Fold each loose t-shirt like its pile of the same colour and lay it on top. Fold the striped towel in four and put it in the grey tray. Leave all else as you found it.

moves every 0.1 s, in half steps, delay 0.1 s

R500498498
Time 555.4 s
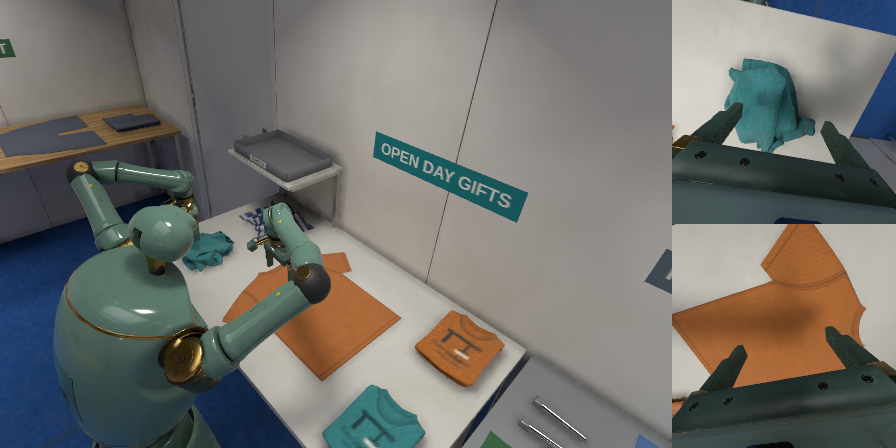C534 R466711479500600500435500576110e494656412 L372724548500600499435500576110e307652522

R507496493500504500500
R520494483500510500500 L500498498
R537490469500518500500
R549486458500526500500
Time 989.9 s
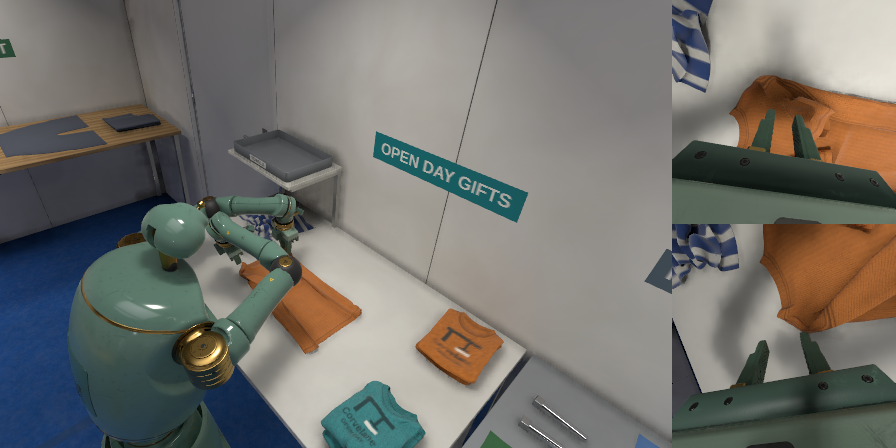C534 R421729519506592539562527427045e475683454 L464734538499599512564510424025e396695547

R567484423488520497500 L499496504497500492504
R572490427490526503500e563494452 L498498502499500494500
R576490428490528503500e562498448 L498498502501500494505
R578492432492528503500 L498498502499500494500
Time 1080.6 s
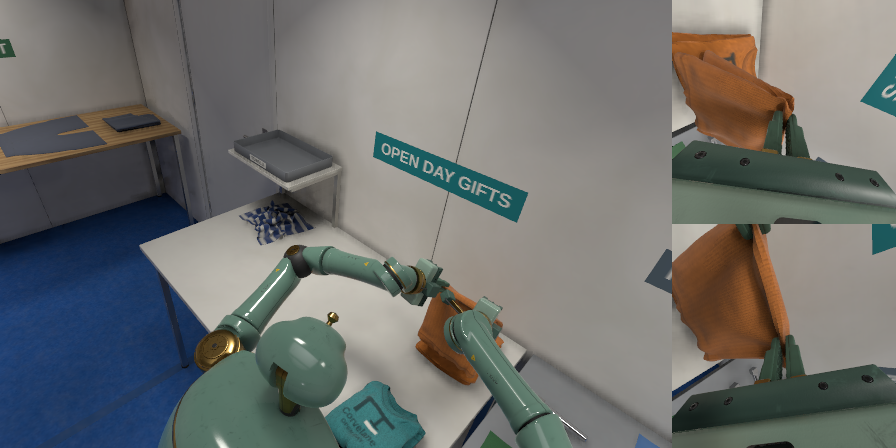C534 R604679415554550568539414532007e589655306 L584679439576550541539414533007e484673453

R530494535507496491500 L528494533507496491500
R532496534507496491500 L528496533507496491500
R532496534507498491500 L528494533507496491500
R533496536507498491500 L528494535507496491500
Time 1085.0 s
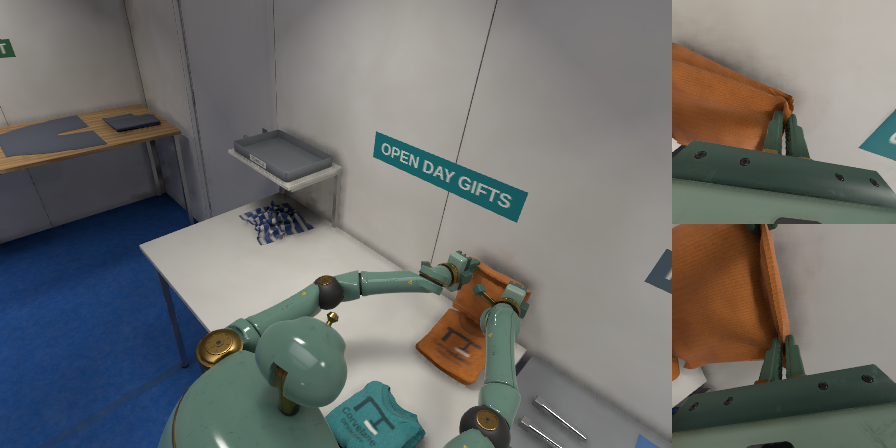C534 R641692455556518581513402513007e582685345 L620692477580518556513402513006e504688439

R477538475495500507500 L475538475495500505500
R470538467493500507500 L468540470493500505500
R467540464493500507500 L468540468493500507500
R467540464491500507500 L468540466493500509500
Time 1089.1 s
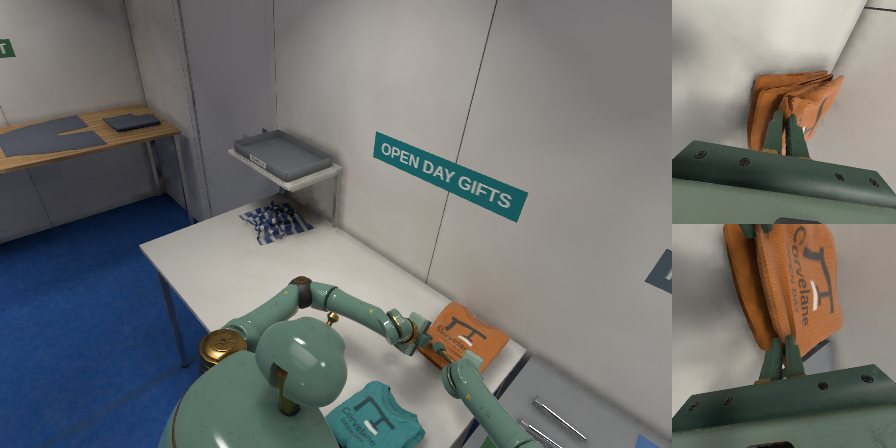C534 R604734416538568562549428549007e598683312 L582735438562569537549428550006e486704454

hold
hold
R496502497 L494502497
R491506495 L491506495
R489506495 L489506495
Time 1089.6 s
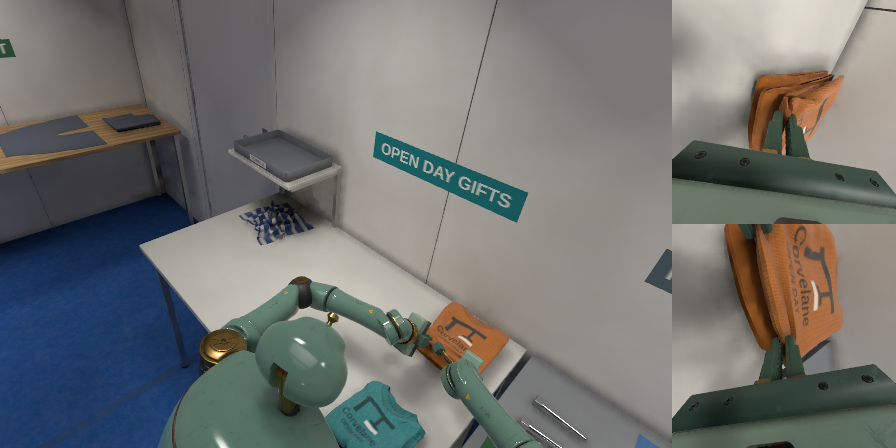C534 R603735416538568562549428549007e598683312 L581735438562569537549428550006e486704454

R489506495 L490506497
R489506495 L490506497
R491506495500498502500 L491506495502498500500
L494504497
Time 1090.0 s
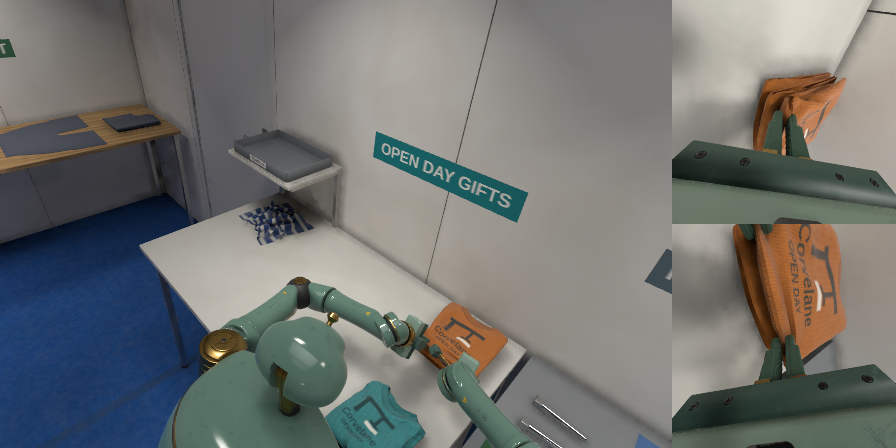C534 R601736415538568562549428549007e598684312 L579737437562568538549428549006e484705454

R498502496 L496500499500500502500
R498500498498500500500
R498500498
hold
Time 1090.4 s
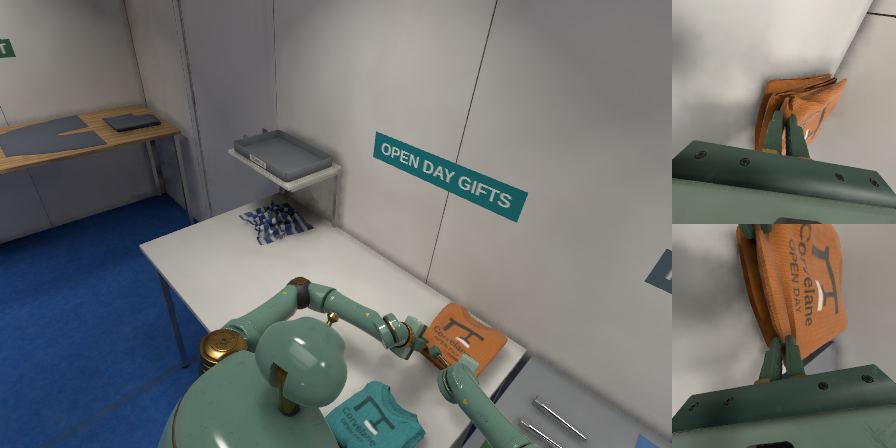C534 R601736415537568563549428549007e598684311 L579737437562569538549428549007e484705454

hold
hold
R504494503500500500521 L504492503500500498521
R507488507 L509486507
R505488507500502500500 L507488505
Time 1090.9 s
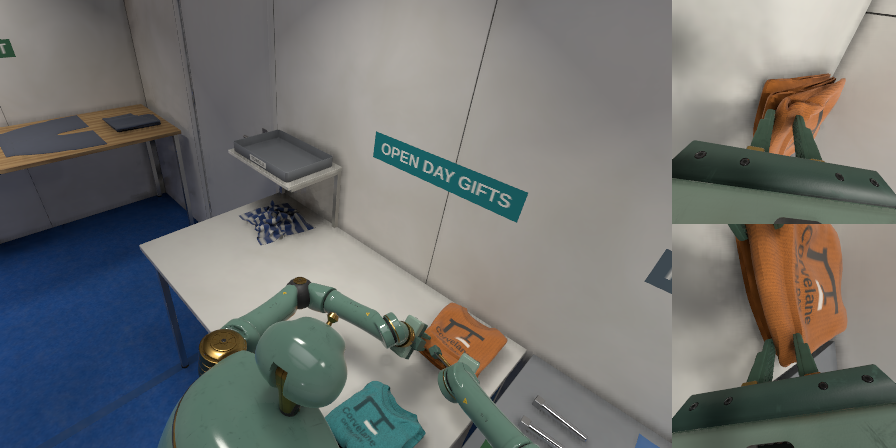C534 R602736415537568563549428549028e598684311 L580736437562568538549428549028e484705454

hold
hold
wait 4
R500498498
R502498498
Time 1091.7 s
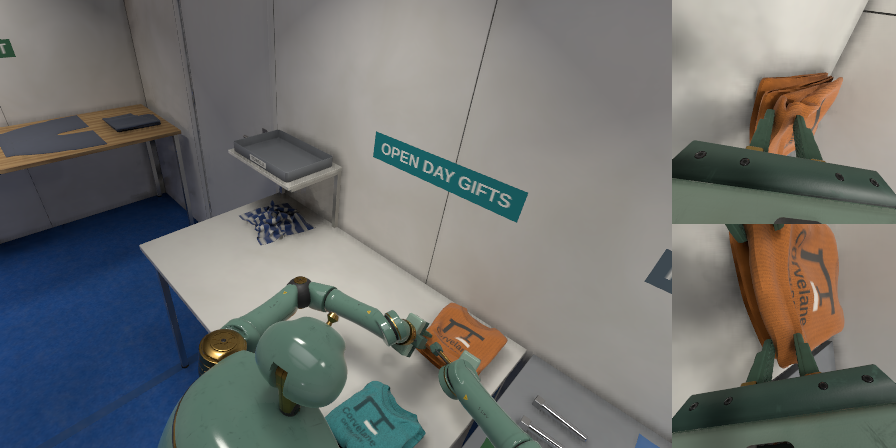C534 R602735416538568562549428549028e598683312 L580735438562568538549428549028e485704454

hold
hold
hold
R491498493 L493498493
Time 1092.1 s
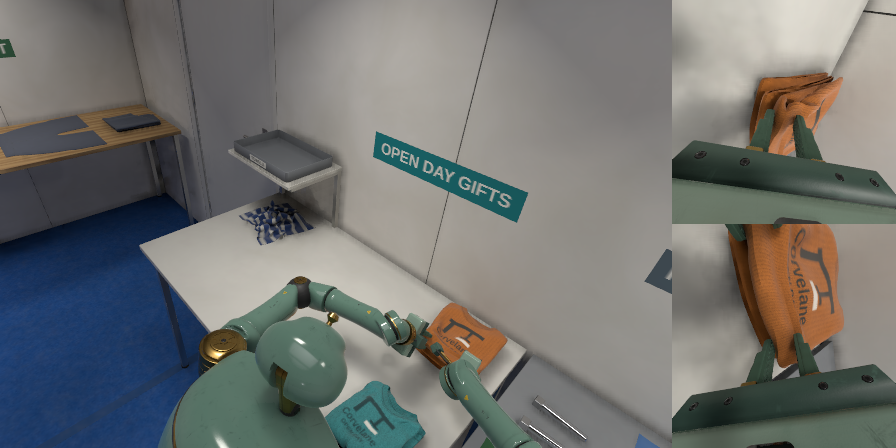C534 R602735416538568562549428549028e598683312 L580735438562568538549428549028e485704454

R482494486500498500500 L484496486
R475490477496498502500 L475492477499500504500
R473484473493500507500 L472486471495500507500
R477474475489502511500 L477474477489502511500
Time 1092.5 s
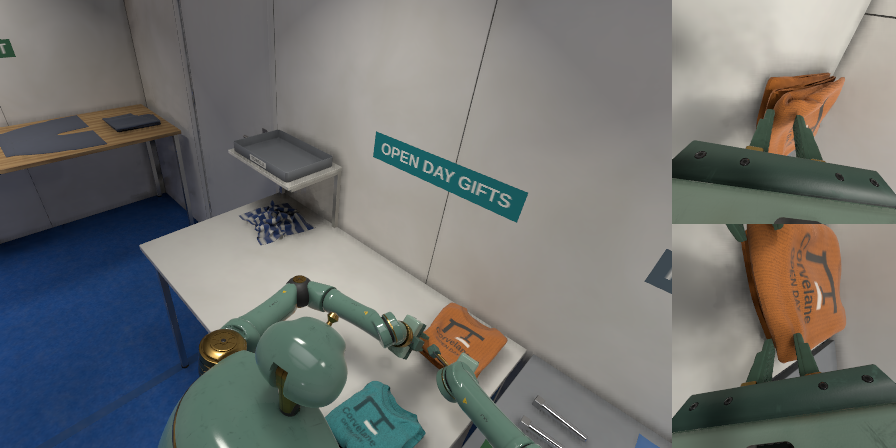C534 R599734412536570561550430551028e598682310 L577734434561570537550429550028e484704455

R484466482486502514500 L484466486486502514500
R488456487484502516500 L489458491484502516500
R493450493484502518500 L491452495482502518500
R498450496484502516500 L494450501484504518500
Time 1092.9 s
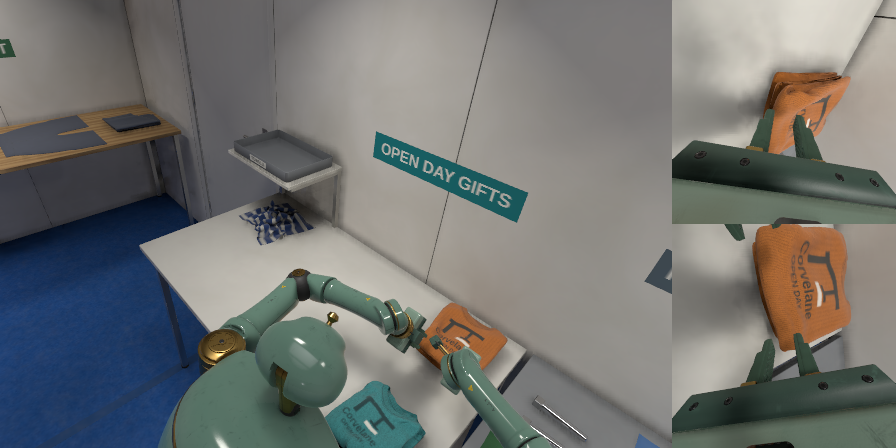C534 R596726409530579553558441556028e597676309 L573727432554579529557441557028e485697455

R500454502486502516500 L497454506486504516500
R503460506486502514500 L499460512488502514500
R507464509488502514500 L504462516487502512500
R507470511491500509500 L506470515489502509500
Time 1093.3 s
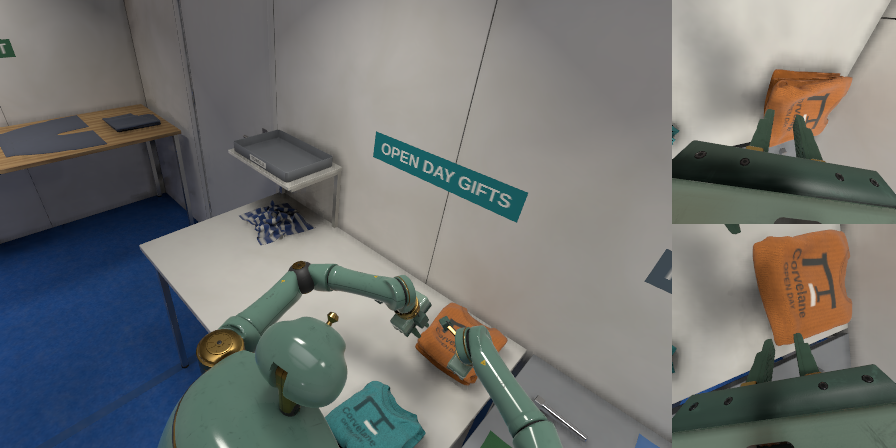C534 R596717410521587544564454561028e595670312 L573717434545587519564454561028e486689454

R507478509493500507500 L503480512493500507500
R504488503 L501488508
L500494502
L500498498500500500500
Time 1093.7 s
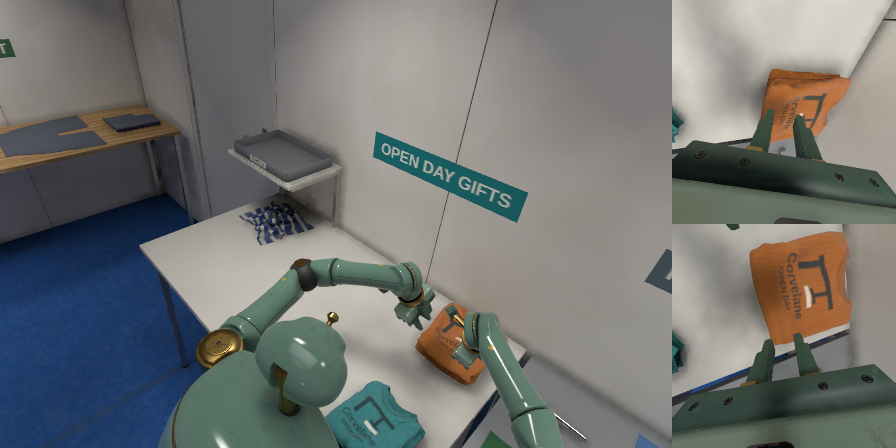C534 R598713411517590540566460563028e593667317 L574714436541590515566459563028e488686453

hold
R498498498500502500504 L498498498500500500504
R495496495502506502500 L488496499
R493494491504514503500 L474494499500502502500
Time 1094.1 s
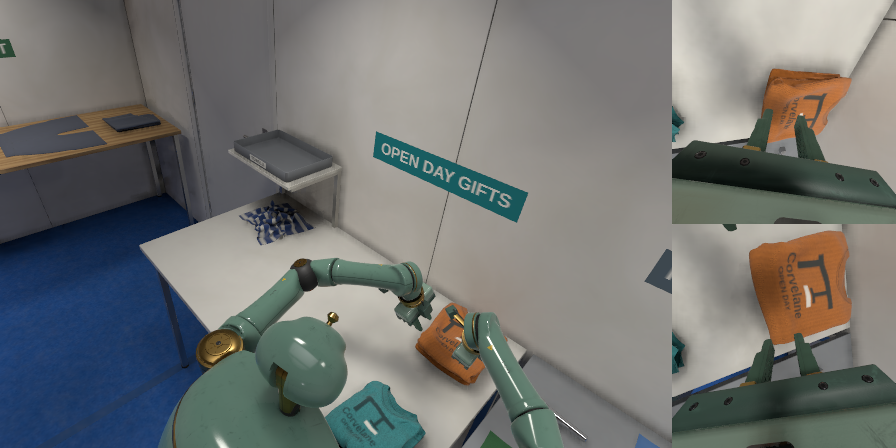C534 R598713411517590540567460562032e593667317 L574714436541590515566459563032e488686453

R490490485505522505500 L460490499500502504500
R488488481507528505500 L451486498501502506500
R487486479507532507500 L445486497499502506500
R485486480507534509503 L443488495499502508503
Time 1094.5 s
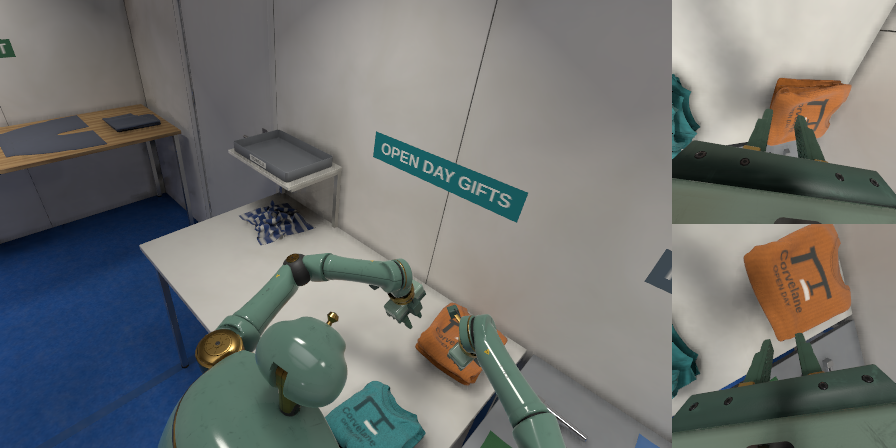C534 R596711408521589540578460548032e593666314 L565711436539591514568461562032e483684456

R485490480507536509500 L443488497499500508500
R486492482509536507500 L445490499499500508500
R488492483509536507500 L450492500499502508500
R488492485507536509503 L454494500499502508503
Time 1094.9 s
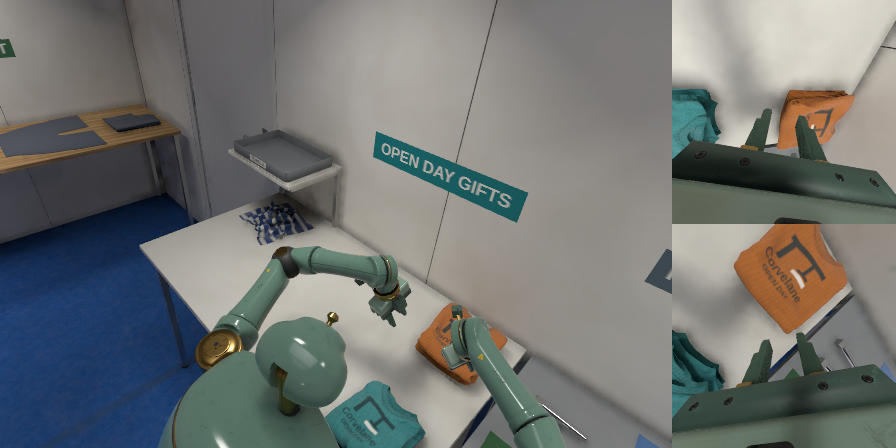C534 R593709404526588540590463523035e593665311 L554709435534593514571465562035e475680459

R491496489507534509500e494486499 L458496501499502506500
R493498491509534507500e496490500 L462496501499502506500
R493498493511534507500 L466498502499502506500
R493498495515534508500 L468500502499502506500
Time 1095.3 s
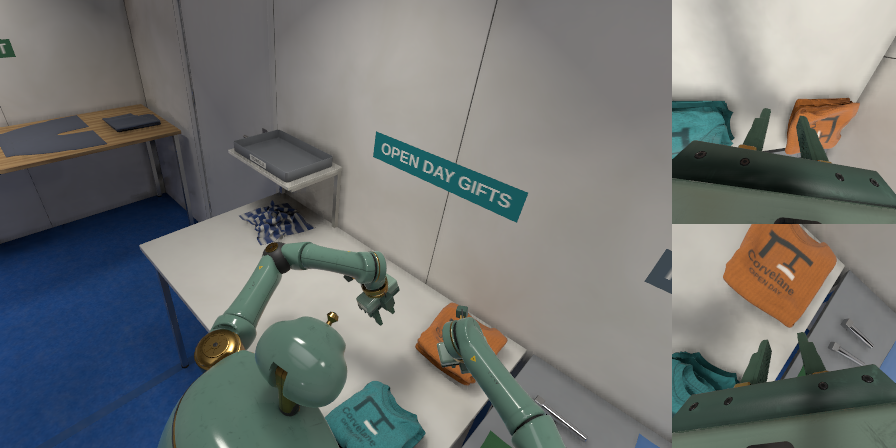C534 R591709402531587538595468496038e593663310 L545708436530595512573469561038e468678461

R494502497515534508500 L468502502499502506500
R494502497515532508500 L468502502499502506500
R492502497515532508500 L470502502
R492504497515534508500 L472502501499502504500
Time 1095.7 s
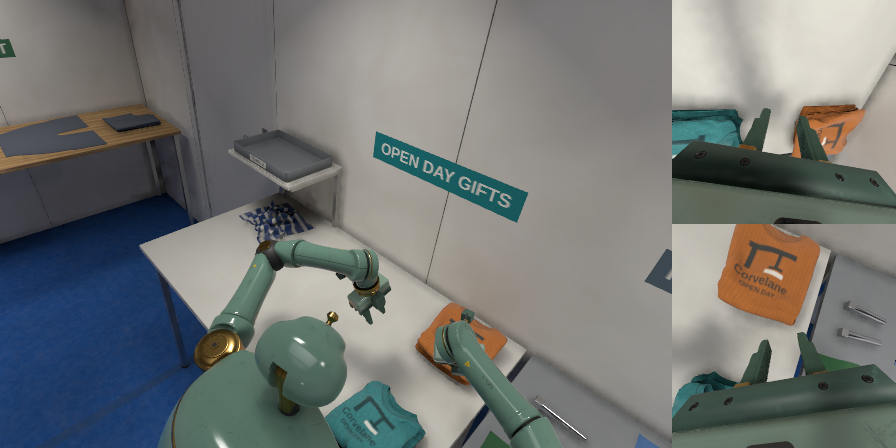C534 R590709401535585540592476469038e593664310 L539709436527596511575472560038e463677462

R492506499515534508500 L474502501499504506500
R492506501515532508500 L476504503
R494508501515532508500 L478506503500502504500
R492510503515534508500 L480506502499502506500
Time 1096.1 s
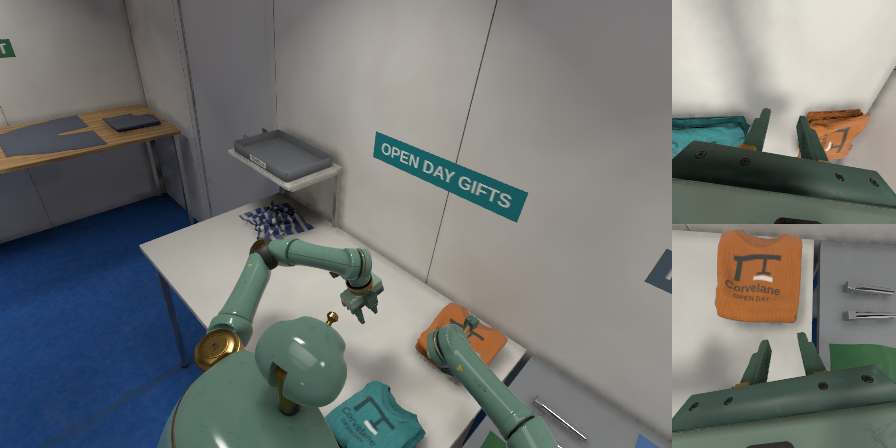C534 R588710401540583540583487445038e593666311 L533710437524597510577475559038e459677463

R492510503513532506500 L482506502499502506500
R494510503513528506500 L486508504499502504500
R496508502511522505500 L490508501
R496506502506516503500 L494506501500502502500
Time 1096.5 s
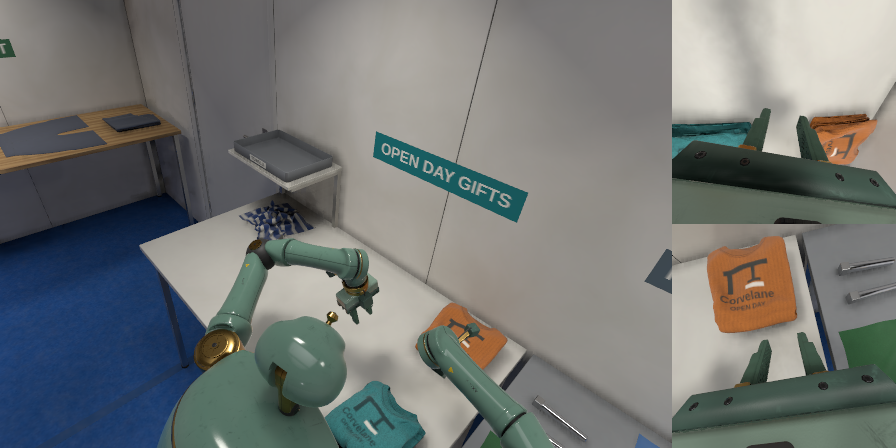C534 R587713402544581539569497427038e593667314 L530712438521597508579478558038e457678464

R498504500504510501500
hold
hold
hold
R498498500
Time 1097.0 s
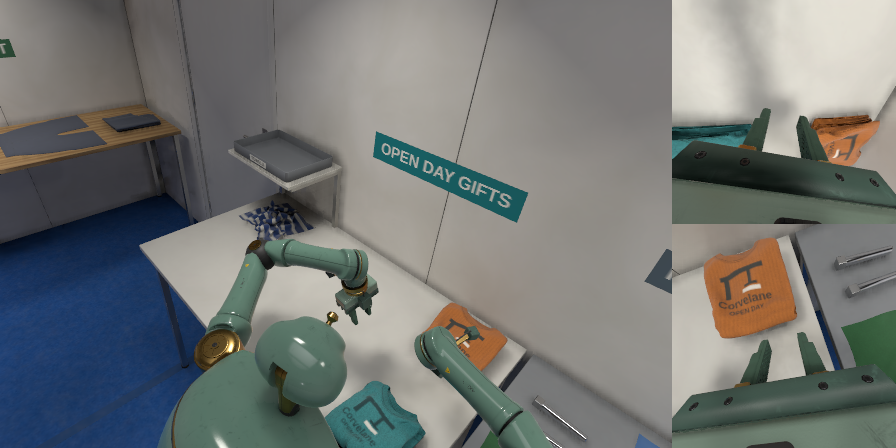C534 R587714402545581538564500423038e593668315 L530712438520598508579479557038e456678464

B500502500
B500506500
B499511500
B499516500
B499521500
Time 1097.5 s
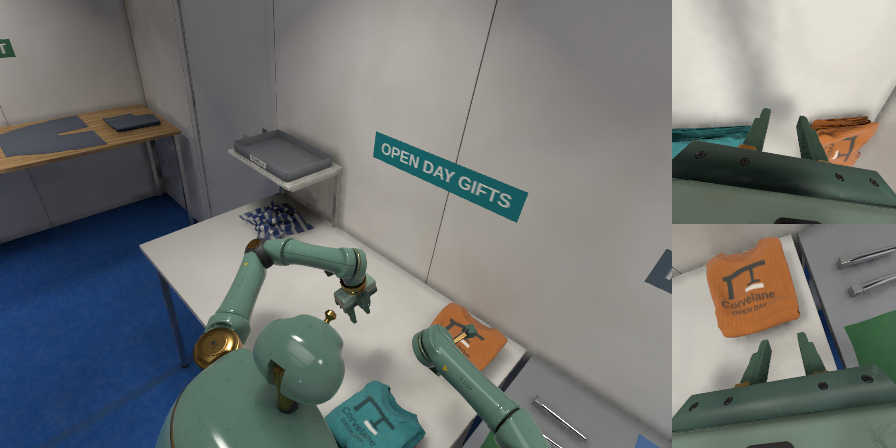C534 R586714404545581538564500423038e592668317 L528712440520598509579479557038e455678466

B499525500
B499530501
B498534501
B498538500
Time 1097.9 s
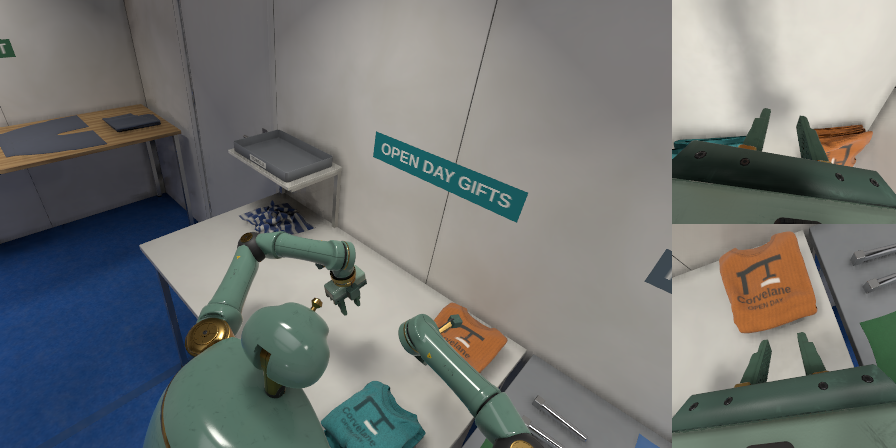C534 R578714412545581538564500423038e584668325 L521712447520598509579479557038e447678473

B498542500
B498547501
B497550501
B497553501
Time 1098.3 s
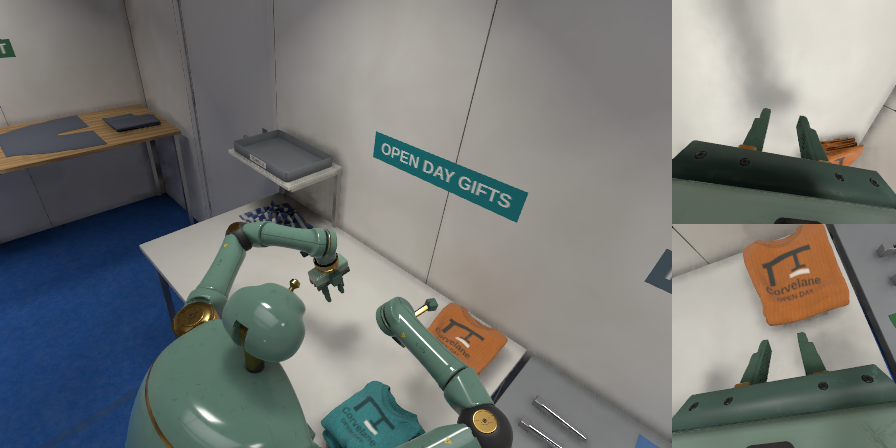C534 R566714425545581538564500423038e572668339 L509712461520598509579479557038e435678487

B497556501
B498559501
B497561501
B497563501
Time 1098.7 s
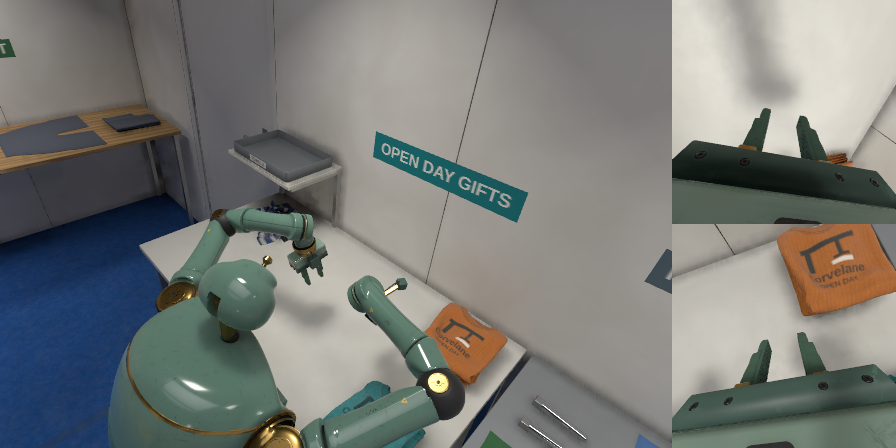C534 R550714443545581538565500424038e556668357 L492712479520598509579479557038e418678504

B497565500
B497566501
B497568501
B497569501
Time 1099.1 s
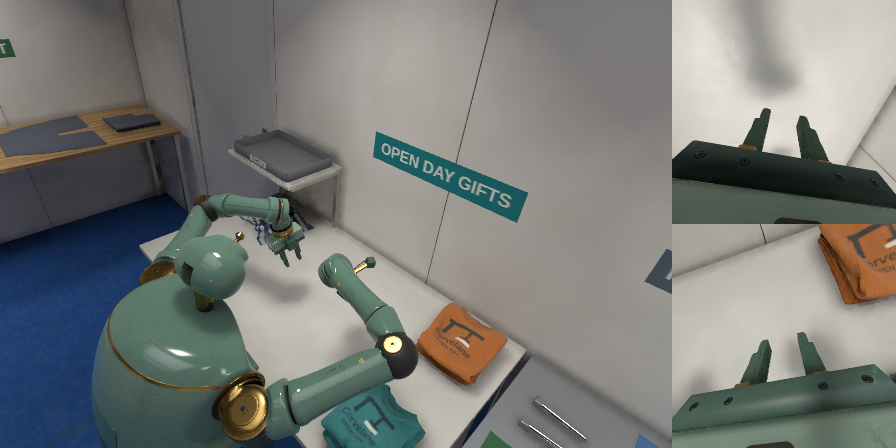C534 R531714464545581538565500424038e537668377 L473712499520598509579479558038e399678524

B496569501
B496569501
B497569501
B497568501
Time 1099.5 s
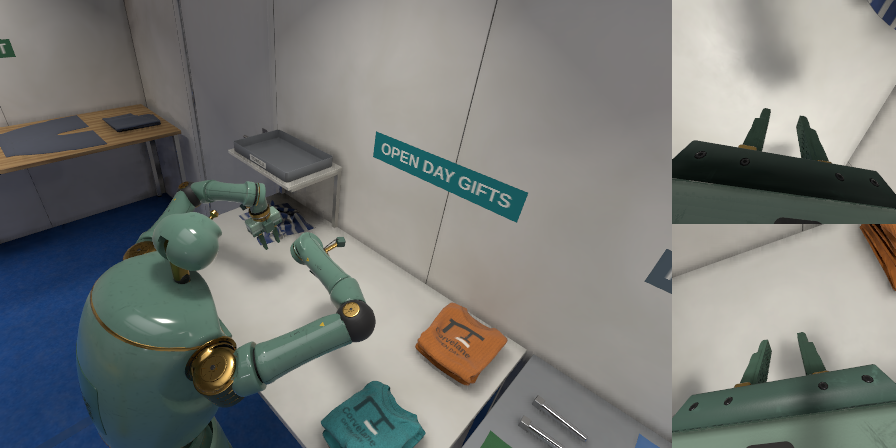C534 R510714486545581539565500424038e517668399 L452712521520598509579479558038e379678546

B496567501
B496567501
B497565501
B497563501
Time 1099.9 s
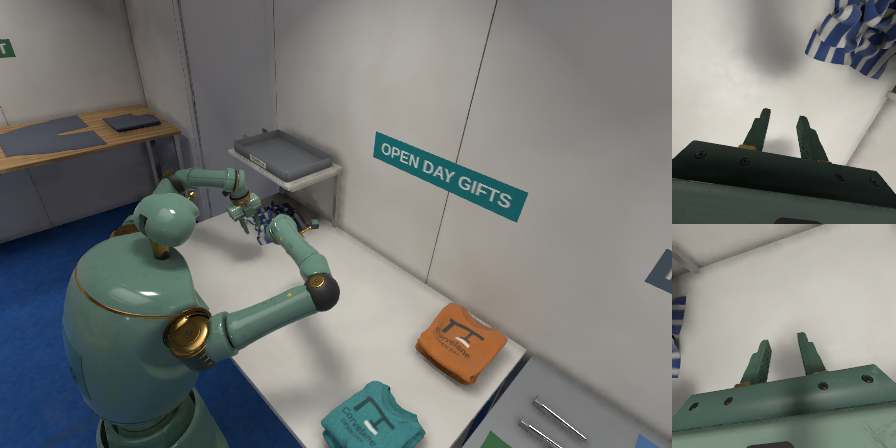C534 R490714507545581539565500424038e497668421 L432712542520598509579479558038e358678567

B497561501
B497558500
B498555501
B498553501
